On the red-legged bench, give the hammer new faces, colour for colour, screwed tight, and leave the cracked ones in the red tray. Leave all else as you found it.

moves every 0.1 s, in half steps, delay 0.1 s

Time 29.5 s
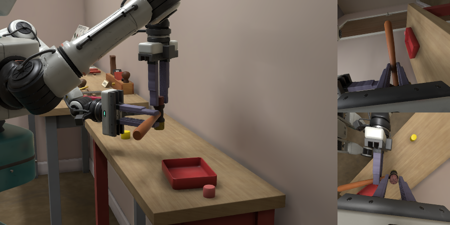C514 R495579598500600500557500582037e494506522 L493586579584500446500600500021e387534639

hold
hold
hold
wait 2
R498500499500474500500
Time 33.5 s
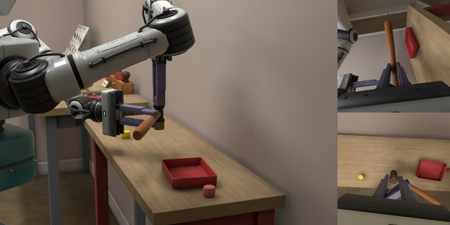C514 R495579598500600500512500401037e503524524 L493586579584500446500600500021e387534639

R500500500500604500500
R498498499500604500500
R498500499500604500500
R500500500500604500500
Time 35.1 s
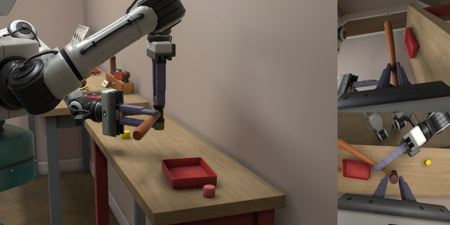C514 R494579598500600500489500599037e497511522 L493586579584500446500600500021e387535639

R500500500500604500500
R498500499500604500500e484476503
R498498499500604500500
R500498500500604500500
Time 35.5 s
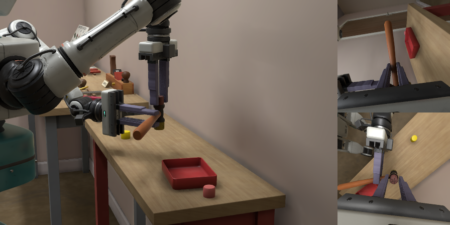C514 R495579598500600500563500578037e495507522 L493586579584500446500600500021e387534639

R500500500500580500500
R500500500500538500500
hold
hold
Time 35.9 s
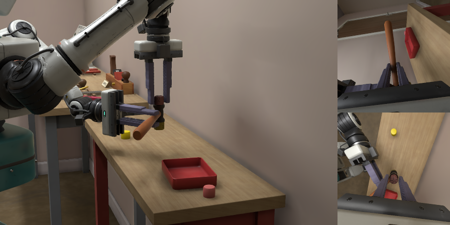C514 R494578598500600501591500541037e492504523 L493586579584500446500600500021e387534639

R500500500500500500463
hold
hold
hold
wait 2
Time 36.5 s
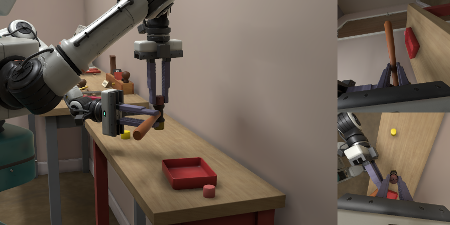C514 R494578598500600501591500541027e492504523 L493586579584500446500600500021e387534639

R500500500500474500500
R500500500498430499500
R501500498498400499500
R501500498500392500500e513518498
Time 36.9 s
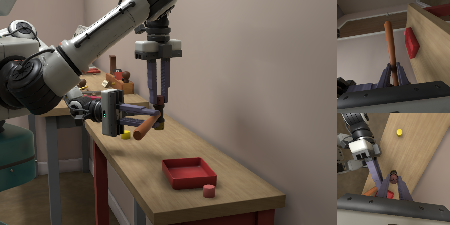C514 R494578598500600500578500562027e493505523 L493586579584500446500600500021e387535639

R501500498500390500500
R500500500500388500500
R500500500500388500500
R500500500500390500500
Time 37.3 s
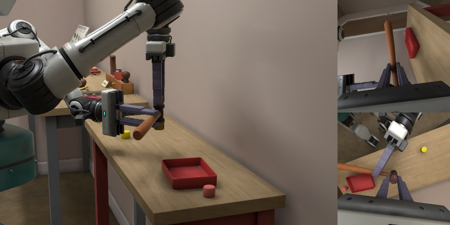C514 R494578598500600500507500600027e497510522 L493586579584500446500600500021e387535639

R500500500498390499500e508514503
R500500500498390499500
R500500500500390500500
R501500498500388500500
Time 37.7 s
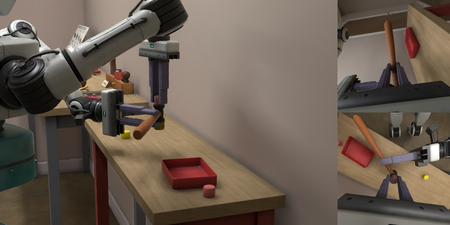C514 R494578598500600500431500572027e499514523 L493586579584500446500600500021e387535639

R501500498500388500500
R500500500500390500500e504510501
R500500500500390500500
R500498500501390498500
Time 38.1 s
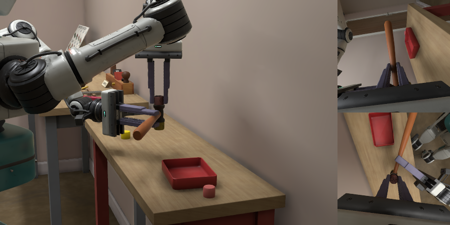C514 R495579598499600500400500496027e501518523 L493586579584500446500600500021e387535639

R500500500501390498500
R500500500498388499500
R500500500498388499500e503510503
R500500500500390500500
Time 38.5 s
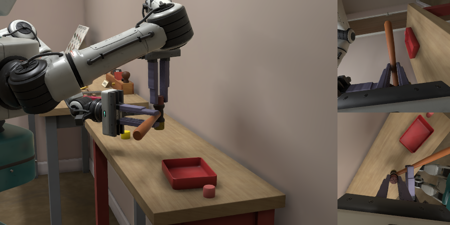C514 R495578598500600500436500423027e502521524 L493586579584500446500600500021e387535639

R498500499500414500500
R500500500500458500500
hold
hold
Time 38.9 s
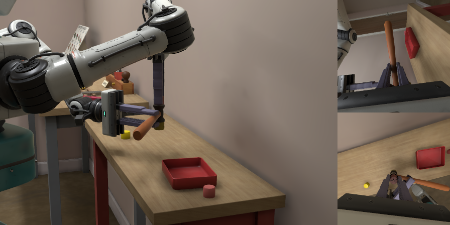C514 R495578598500600500490500400027e503523524 L493586579584500446500600500021e387535639

R500500500500500500510
hold
hold
hold
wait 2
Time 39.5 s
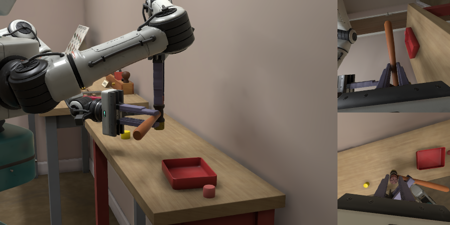C514 R495578598500600500491500400037e503523524 L493586579584500446500600500021e387534639

R498500499500508500500
R498500499500546500500
R500500500500588500500e495486496
R500498500500608500500
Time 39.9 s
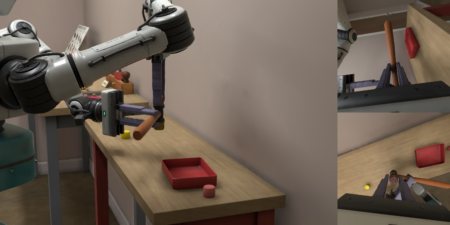C514 R494578598500600500476500403037e503523524 L493586579584500446500600500021e387534639

R500498500500610500500
R500500500500610500500
R500500500500610500500e492482497
R500500500500610500500
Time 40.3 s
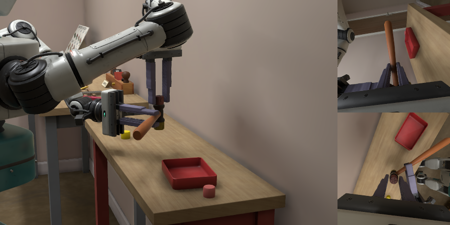C514 R495578598500600500413500451037e502520523 L493586579584500446500600500021e387535639

R498498499500612500500
R500500500500612500500
R500500500500610500500e492482497
R500500500500610500500
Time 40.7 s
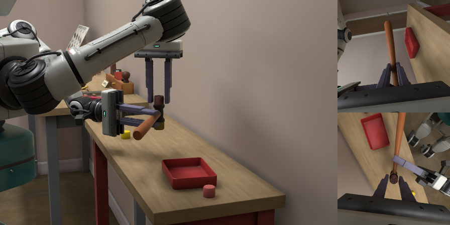C514 R495578598500600500406500533037e500516523 L493586579584500446500600500021e387535639

R500500500500610500500
R500500500500610500500
R500500500500610500500e486476497
R498500499500612500500
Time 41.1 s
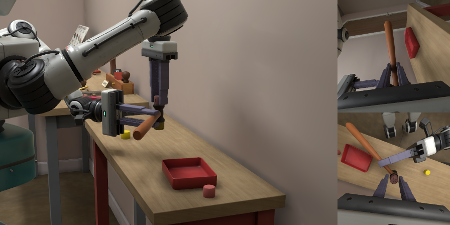C514 R495578598500600500461500592037e498513523 L493586579584500446500600500021e387534639

R498498499500612500500
R500498500500610500500
R500500500500602500500
R500500500500564500500
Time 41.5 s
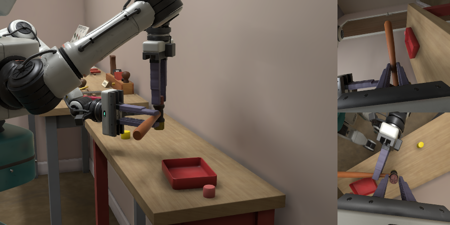C514 R494578598500600500542500591037e495508522 L493586579584500446500600500021e387535639

hold
R500500500500504500500
R500500500500500500463
hold
